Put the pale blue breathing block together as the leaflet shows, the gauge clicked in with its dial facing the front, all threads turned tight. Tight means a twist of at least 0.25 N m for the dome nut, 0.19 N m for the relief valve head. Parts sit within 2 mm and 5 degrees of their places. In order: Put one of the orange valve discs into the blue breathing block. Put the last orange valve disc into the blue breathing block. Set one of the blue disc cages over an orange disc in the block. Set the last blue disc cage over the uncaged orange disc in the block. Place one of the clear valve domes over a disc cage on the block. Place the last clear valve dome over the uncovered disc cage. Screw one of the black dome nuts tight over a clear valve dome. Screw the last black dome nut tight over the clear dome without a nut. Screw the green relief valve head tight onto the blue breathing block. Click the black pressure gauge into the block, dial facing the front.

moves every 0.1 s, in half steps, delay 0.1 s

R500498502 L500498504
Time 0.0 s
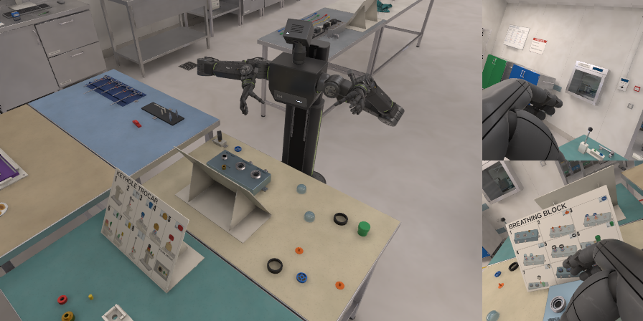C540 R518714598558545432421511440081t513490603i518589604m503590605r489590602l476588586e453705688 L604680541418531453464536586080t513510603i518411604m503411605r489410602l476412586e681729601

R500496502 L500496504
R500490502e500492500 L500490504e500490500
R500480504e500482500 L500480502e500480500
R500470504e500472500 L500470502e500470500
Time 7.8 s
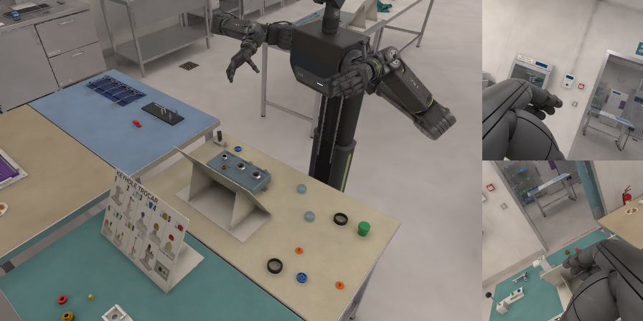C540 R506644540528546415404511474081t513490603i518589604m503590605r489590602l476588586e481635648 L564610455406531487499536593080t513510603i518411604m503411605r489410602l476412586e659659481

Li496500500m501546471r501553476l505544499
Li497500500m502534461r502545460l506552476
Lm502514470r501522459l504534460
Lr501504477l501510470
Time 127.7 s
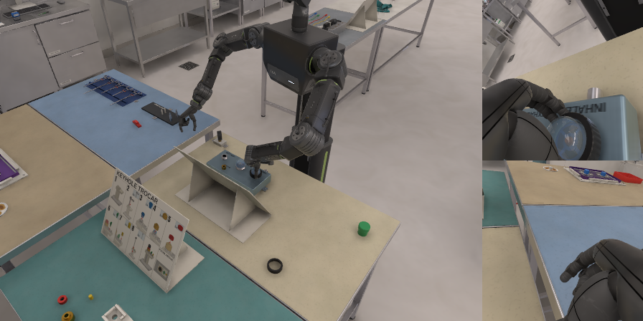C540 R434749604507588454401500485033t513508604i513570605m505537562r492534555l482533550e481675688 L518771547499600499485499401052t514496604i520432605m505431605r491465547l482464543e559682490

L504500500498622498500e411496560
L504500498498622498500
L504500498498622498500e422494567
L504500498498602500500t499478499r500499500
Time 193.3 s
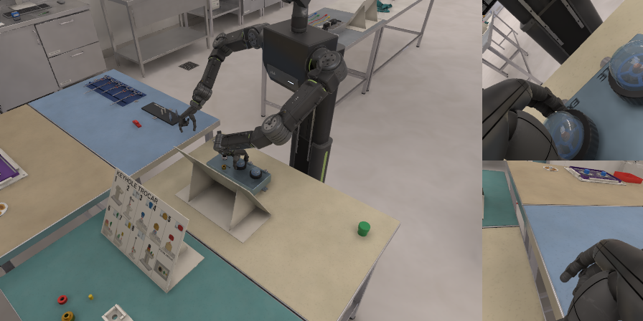C540 R434750603507588454401500485033t513508604i513570605m505537562r492534555l482533550e481675688 L500772562500600501424500435052t513493604i520428605m505428605r492465548l482465543e536690519

hold
hold
hold
L504498500t500484499i499508500m500509499r500499500
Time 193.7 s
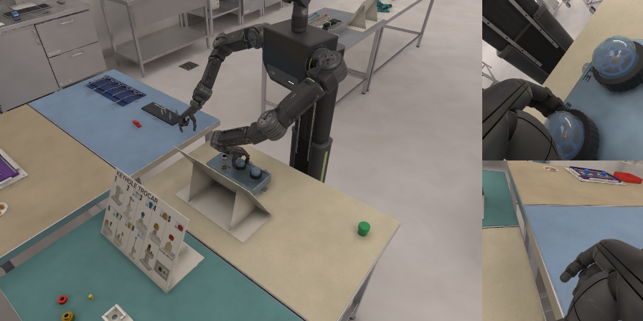C540 R434749603507588454401500485033t513508604i513570605m505537562r492534555l482533550e481675688 L500772562500600501413500450052t513492604i520428605m505428605r492465547l482465543e533690523

Lt500495500i500503500m500503500r500499500
Lt500501500i500499500m500499500r500501500
L506498501500492500500t500501500r500501500
L504498502500456500500t500501500i500498500m500498500e513498471
L504498502500416500500t500501500i500497500m500497500
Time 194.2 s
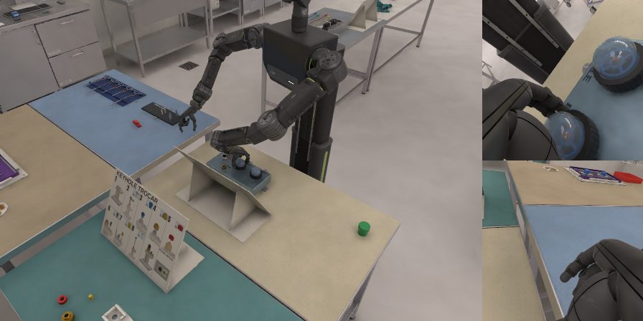C540 R434749603507588454401500485033t513508604i513570605m505537562r492534555l482533550e481675688 L500772562500600501414500449056t513495604i520426605m505427606r492465547l482465543e533690523

L504498500500390498500t501505500i500494500m500494500r500500501l500500501e557506422
L506498497500380500500t501505500i500497500m500496500r500502502l500501503
L504500498500378500500t500504500r500501505
L502498498502378502500t499500500l501502503e574502429
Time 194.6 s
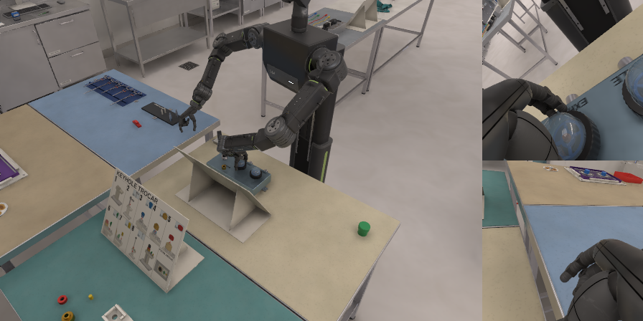C540 R434749603507588454401500485033t513508604i513570605m505537562r492534555l482533550e481675688 L500772562501600499457499410065t513499604i520422605m505422606r492466548l482466544e542691511

L502498500502378502500r500500503l501502503
L504498502502380502500e564502454
L504496504504384502500r500500502e584534478
L505496506504386502500
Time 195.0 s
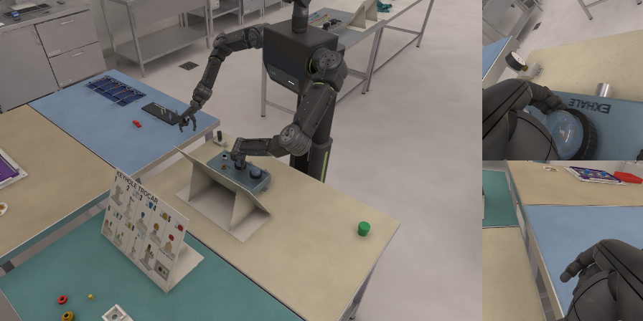C540 R434749603507588454401500485033t513508604i513570605m505537562r492534555l482533550e481675688 L500773562501600498530498405065t512500604i520422605m505422606r492466553l482468548e554691500

L502496504502382504500l500499501
L500496500500378504500r499500501
L500498496498374504500
L501498494496374502500r500500501l500500501
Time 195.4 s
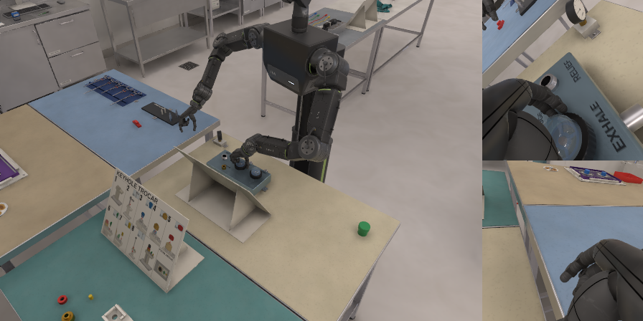C540 R434749603507588454401500485033t513508604i513570605m505537562r492534555l482533550e481675688 L500772563502600501585499448065t512500604i520422605m505422606r492466554l482468549e574705505

L502500496496374502500e563566637
L502500496496374502500
L502500498496376502500
L504498498496378500500
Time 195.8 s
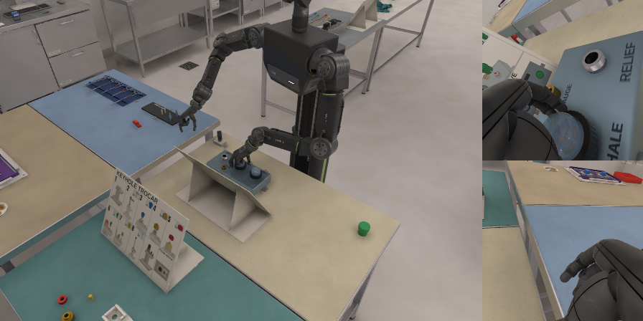C540 R434749603507588454401500485033t513508604i513570605m505537562r492534555l482533550e481675688 L500772562501600501597498522065t512500604i520422605m505422606r492466555l482468550e587718528

L506498499496410500500
L506498501496452500500
hold
hold
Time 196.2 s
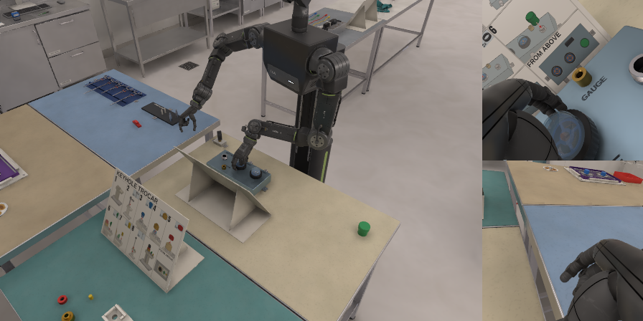C540 R434749604507588454401500485033t513508604i513570605m505537562r492534555l482533550e481675688 L500772563501600501570499572065t512500604i520422605m505422606r492466555l482468550e586721548

L502498498
hold
hold
hold
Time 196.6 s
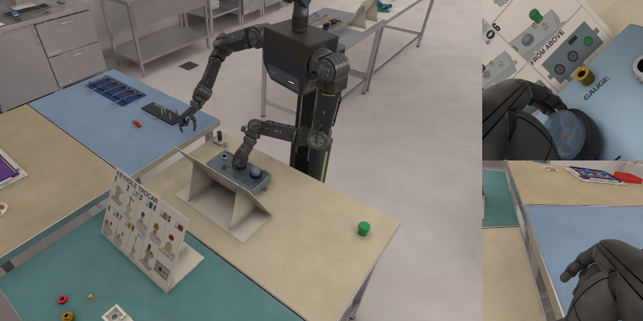C540 R434749603507588454401500485033t513508604i513570605m505537562r492534555l482533550e481675688 L500772562501600500569499573065t512500604i520422605m505422606r492466555l482468550e586721548

L500498500
hold
hold
L502500500
hold
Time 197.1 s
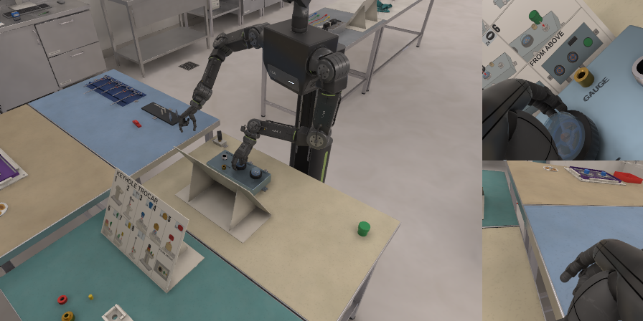C540 R434749603507588454401500485033t513508604i513570605m505537562r492534555l482533550e481675688 L500772562501600500569500573065t512500604i520422605m505422606r492466555l482468550e586721548

hold
Lt500495500i500505500m500504500e503500510
Li500506500
Lt500495500i500506500m500505500e508500517
L504500500500502500500t500495500i500506500m500505500
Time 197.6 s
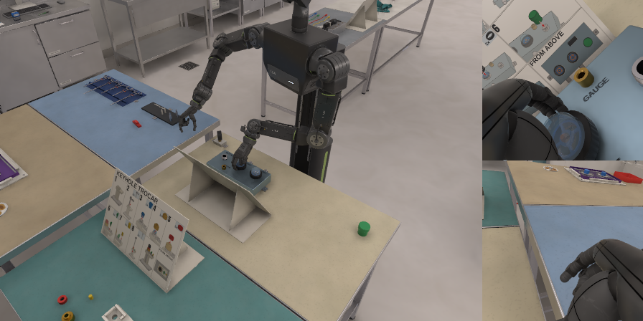C540 R434749603507588454401500485033t513508604i513570605m505537562r492534555l482533550e481675688 L500772562501600500569500573057t512496604i520427605m505425606r492466555l482468550e586721550

Lt500495500i500501500m500505500e507500513
L504498500500504502500t500497500i500502500m500501499
L504498502500510502500t500489500i499506500m500505499r500500498l500499498
L504498500500526500500t501481499i499511500m500509499l501500498
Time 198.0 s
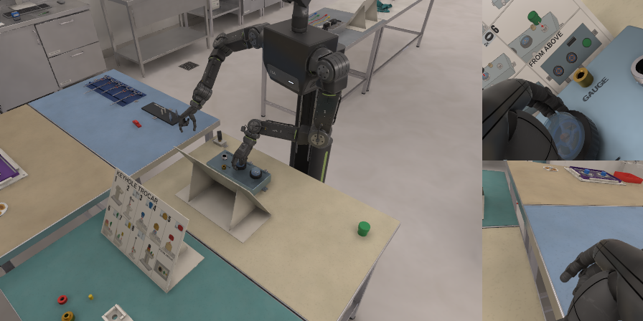C540 R434749603507588454401500485033t513508604i513570605m505537562r492534555l482533550e481675688 L500772562500600500570500571055t513494604i520427605m505426605r492466555l482468550e588721551

L502500500500562500500t501480498i499512500m500511499r500500497l501500498
L502500500500598500500t500480497i499513499m500511498l501500498
L502500500502622502500r500500498l500500498e501476353
L502498500502632500500t501479497r500500498l500500498
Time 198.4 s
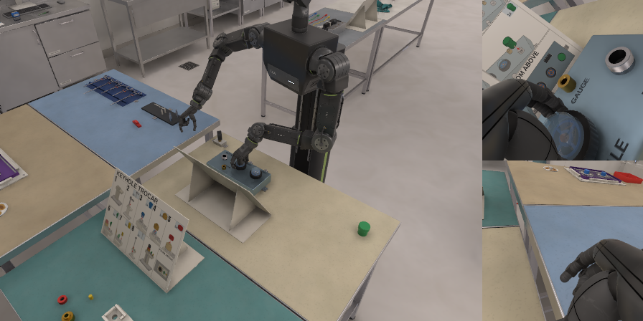C540 R434749603507588454401500485033t513508604i513570605m505537562r492534555l482533550e481675688 L500772563501600499593500536052t512493605i520428605m504428605r492466552l483467547e590721542

L504498500502634500500i499511499r500500498l500500498
L504498500502634500500
L504498500504634500500r500500498l500499498
L504498498504634498500
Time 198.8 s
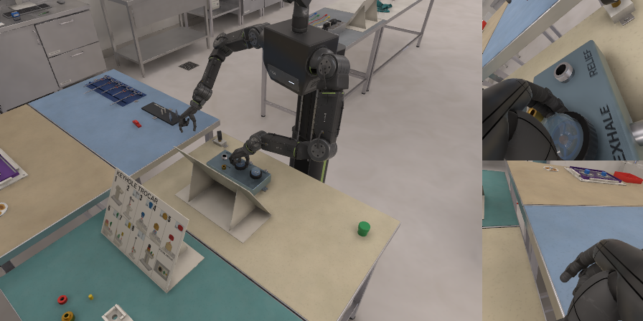C540 R434749603507588454401500485033t513508604i513570605m505537562r492534555l482533550e481675688 L500772563500600499589499455052t511493604i520429605m504428605r492467550l482467545e582712514

L501500494504632498500
L499500492502630498500t505478498m501509499r499499499l500499499
L499498494502630500500
L500498498504634500500
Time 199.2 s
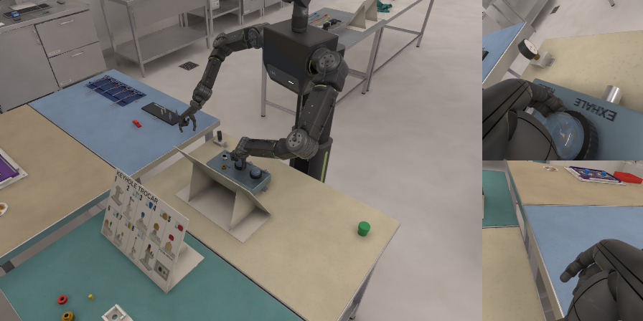C540 R434749603507588454401500485033t513508604i513570605m505537562r492534555l482533550e481675688 L500772562500600498528498404052t514493605i520429605m505428605r492466548l482466543e559695501

L500498500504636498500t499479497r500499499l500499499
L500498500504636498500e399482585
L500498500502634498500
L500498502500626500500
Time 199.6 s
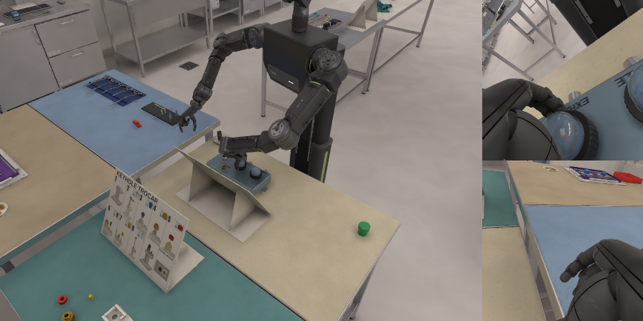C540 R434749603507588454401500485033t513508604i513570605m505537562r492534555l482533550e481675688 L500772562500600500447500415052t514493605i520428605m505428605r492465547l482465543e543692511

L500496502500588500500
hold
L502498500498514498500
hold
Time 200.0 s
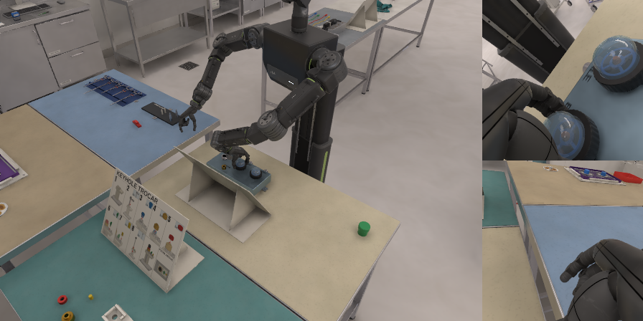C540 R434749603507588454401500485033t513508604i513570605m505537562r492534555l482533550e481675688 L500772562500600501414500450052t514492605i520428605m505427605r492465547l482465543e534690523

Lt498480497m500511498r500499499
L502498500500500500500t498485499i499509500m500508499
Lt499495500i500503500m500503500r499500500
L502498502t500501500i500499500m500499500r500501501
L502498502500498500500t500501500i500499500m500499500
L504498502500492500500t500502500i500498500m500498500
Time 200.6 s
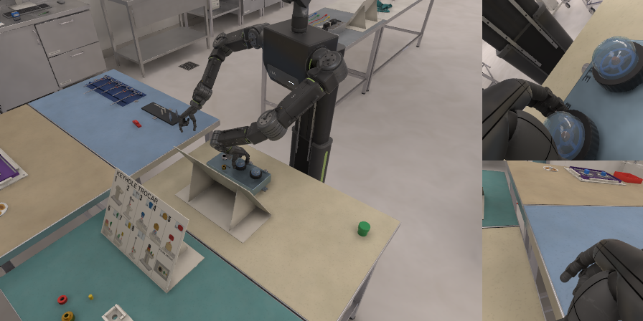C540 R434749603507588454401500485033t513508604i513570605m505537562r492534555l482533550e481675688 L500772562500600500413500450054t514494605i521427605m505426606r491465547l482465542e533690524

L504498502500456500500t500502500i500498500m500498500e515496468
L504500502500418500500t500506500i500495500m500495500r500500501l500501501
L504500500500390500500t499505500i499496500m500497500l501502502e557504420
L506498497502380500500t499503500i499498500r500501505l500501503
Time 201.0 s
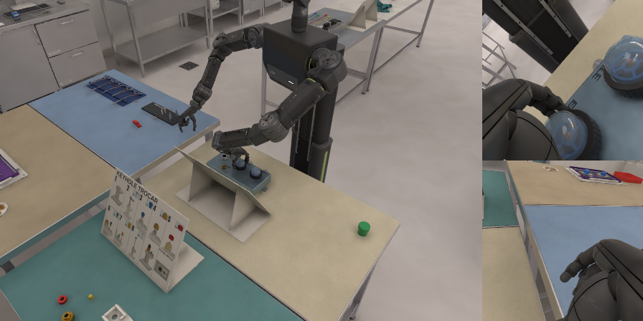C540 R434749604507588454401500485033t513508604i513570605m505537562r492534555l482533550e481675688 L500772563500600499427500431061t514497605i521424605m505423606r492465548l482465543e536690519

L504498498502378500500t499500500r500501504l501502504
L504498498502378500500l500501505e574502429
L502498500500378502500r500500502
L504498500500380502500e564502452
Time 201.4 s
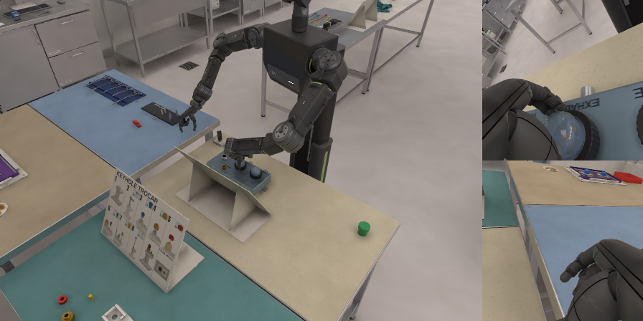C540 R434749603507588454401500485033t513508604i513570605m505537562r492534555l482533550e481675688 L500773562501600499493499400065t513500605i520422605m505422606r492466552l482467547e548691505

L504496504504384502500r500500502l500500501
L505496508504386502500r500500502
L503496506502382504500
L502498500500378504500
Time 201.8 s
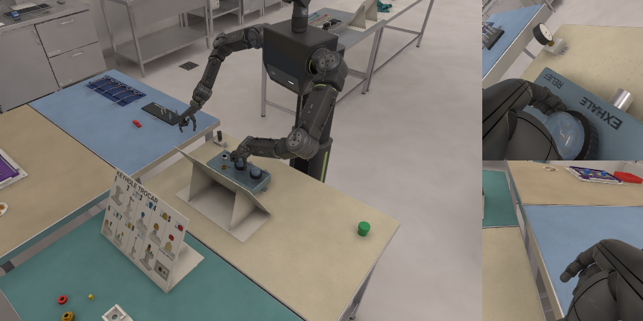C540 R434749603507588454401500485033t513508604i513570605m505537562r492534555l482533550e481675688 L500772563502600500561498421065t513500605i520422605m505422606r492466554l482467550e562695499

L501498494498374504500
L501498494498374502500
L501500494496374502500
L502500496496376500500
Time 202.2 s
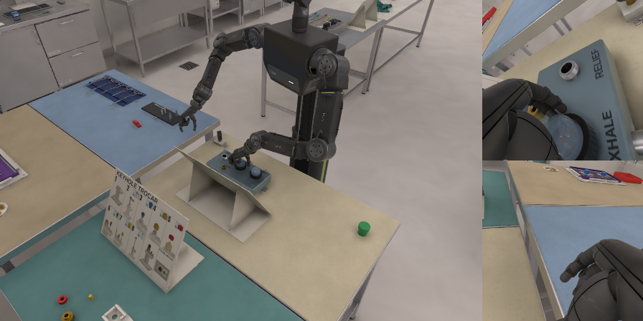C540 R435749603507588454401500485033t513508604i513570605m505537562r492534555l482533550e481675688 L500772563502600502599499484065t513500605i520422605m505422606r492466555l482467550e582713515

L504500496496376500500e513536645
L504500498496378500500
L506500499496410500500e488512614
L506500501496452500500
